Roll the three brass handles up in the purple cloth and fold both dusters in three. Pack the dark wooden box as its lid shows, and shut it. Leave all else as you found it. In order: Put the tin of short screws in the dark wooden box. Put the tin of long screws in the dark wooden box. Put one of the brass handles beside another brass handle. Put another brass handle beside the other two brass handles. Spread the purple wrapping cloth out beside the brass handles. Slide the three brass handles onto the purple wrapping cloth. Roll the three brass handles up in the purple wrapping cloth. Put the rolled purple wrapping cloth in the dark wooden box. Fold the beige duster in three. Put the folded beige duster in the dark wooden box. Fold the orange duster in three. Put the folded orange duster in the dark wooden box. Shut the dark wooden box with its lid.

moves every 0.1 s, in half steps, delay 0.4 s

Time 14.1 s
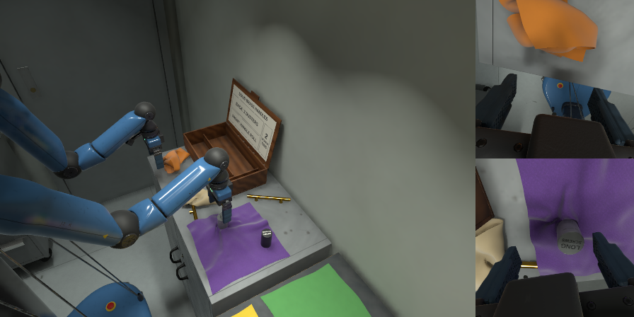C541 R484701416500600500550500413094e425656364 L414701484500600500550500414094e353668439

hold
E490503
E465511
E431521
E402530
E386534
E389533
E410527
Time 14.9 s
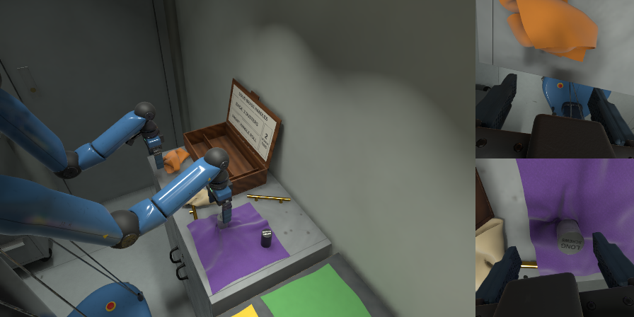C541 R484701416500600500550500413094e425656364 L414701484500600500550500414094e353668439

E444517
hold
hold
hold
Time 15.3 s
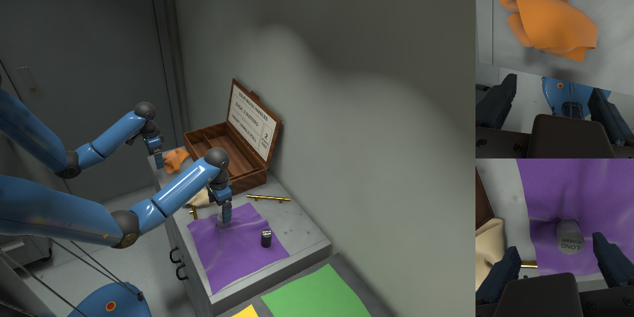C541 R484701416500600500550500413094e425656364 L414701484500600500550500414094e353668439

hold
hold
hold
R500498500 L500498500
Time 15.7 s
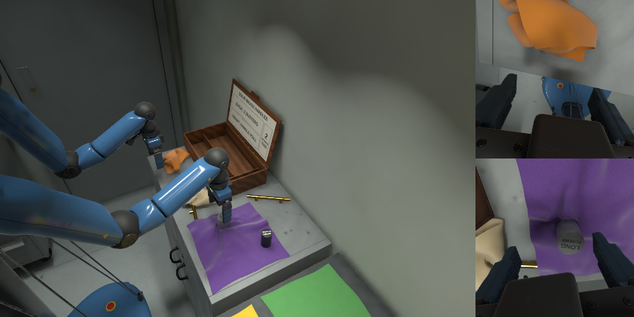C541 R484701416500600500550500413094e425656364 L414701484500600500550500414094e353668439

R500490500e500490500 L500490500e500490500
R500474500e500474500 L500474500e500474500
R500458500e500462500 L500458500e500462500
R498452499e500458500 L498452499e502458501
R498452499e500458500 L498452499e500458500
R498460499e500460500 L498462499e498460499
R500476500e498468499 L500478500e497468497
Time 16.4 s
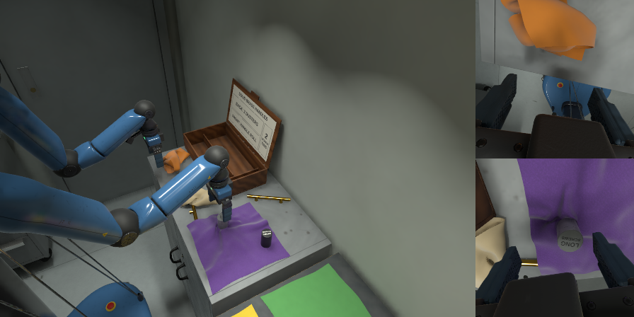C541 R484697417500600500550500413094e425651364 L414697484500600500550500414094e353663439

hold
hold
hold
hold
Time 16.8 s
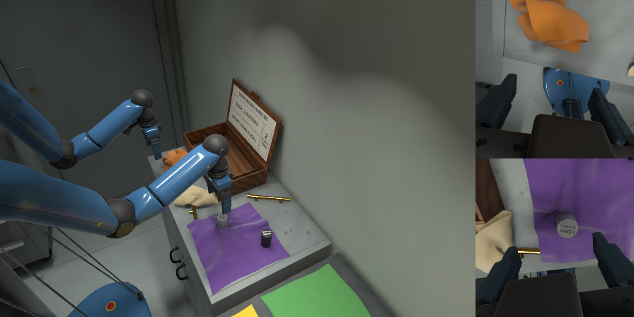C541 R484688416500600500550500413094e425643364 L414688484500600500550500414094e353654439

hold
B501500500
B505500500
B512500500
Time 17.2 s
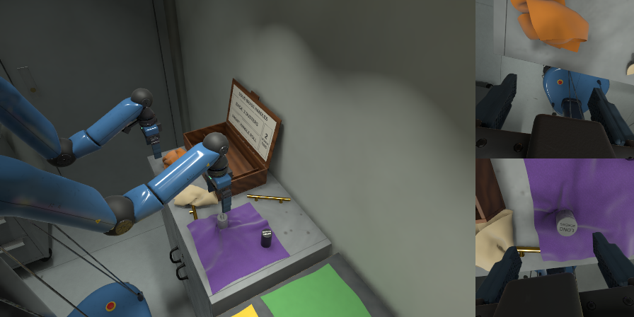C541 R484688416500600500550500413094e425643364 L414688484500600500550500414094e353654439

B518500500
B523500499
B527500499
B529500500
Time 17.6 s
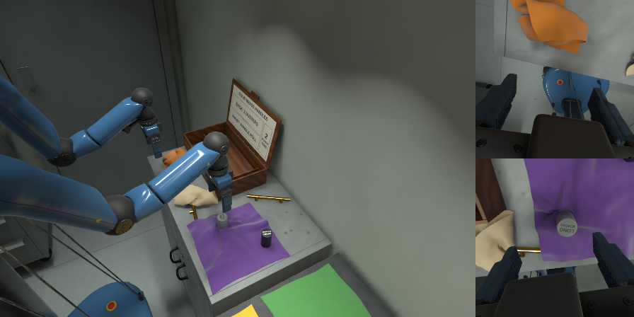C541 R485687417500600500550500413094e427642366 L416687485500600500550500414094e355654440

B530500500
B529500499
B527500499
L499498498 B523500500
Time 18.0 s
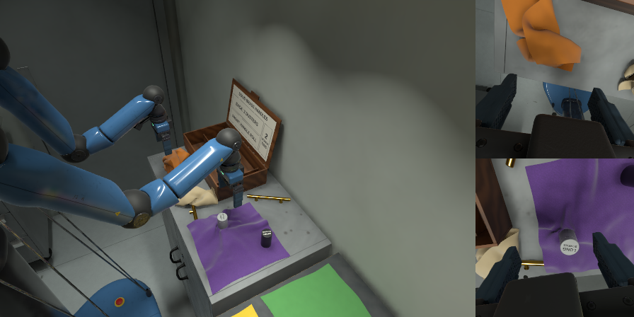C541 R496688423500600500550500413094e437643371 L427688491500600500550500414094e365654446

B519500500
B513500500
B507500500
hold
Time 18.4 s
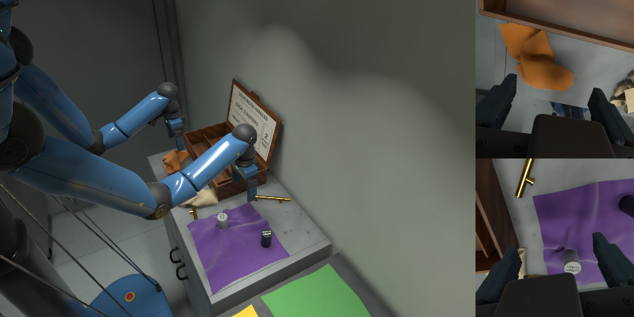C541 R507688429500600500550500413094e447642377 L437688497500600500550500414094e376654452

R495496496
hold
hold
hold
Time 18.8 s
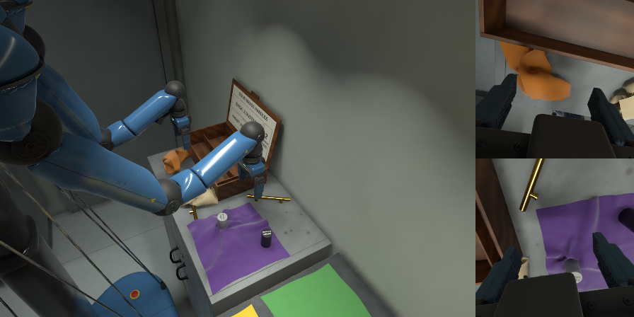C541 R510688431500600500550500413094e451642379 L441688499499600500550500413094e379654454

R504502499500498500500
R505504489500486500500
R507504477500474500495
R508506473500468500500
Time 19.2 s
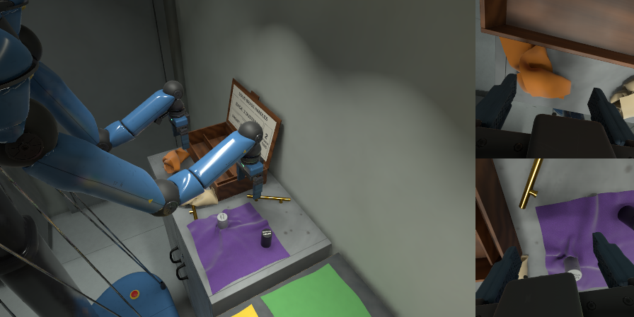C541 R509687431500600500550500413094e450642379 L440688498500600500550500414094e379654454

R510506472500466500492
R512506472500466500500
R512508474500468500500
R512508474500468500500
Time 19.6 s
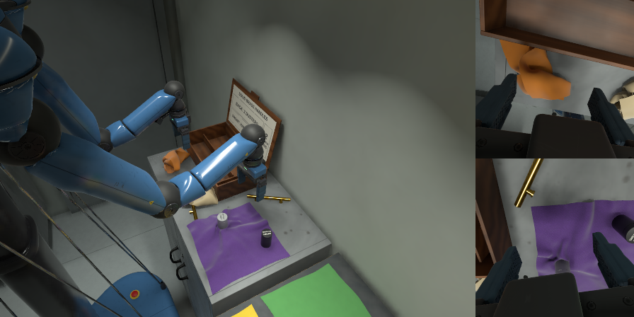C541 R511689427500600500564500423089e450643377 L440688498500600500550500413094e379654454

R512508474500468500495
R510508474500468500500
R510506472500468500500
R510506472500468500500
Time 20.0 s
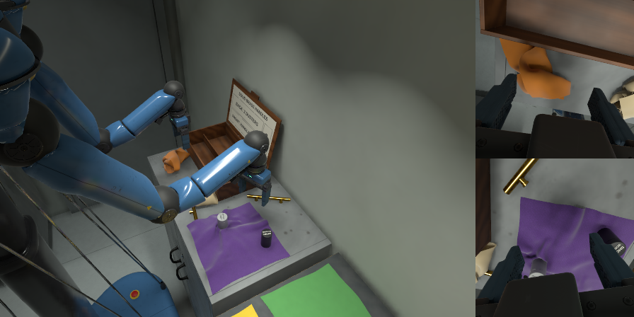C541 R514690421500600500581500442086e450644374 L440688498500600500550500413094e379654454

R512506474500468500496
R512508474498466499500
R512508474498466499497
R512506474500468500500
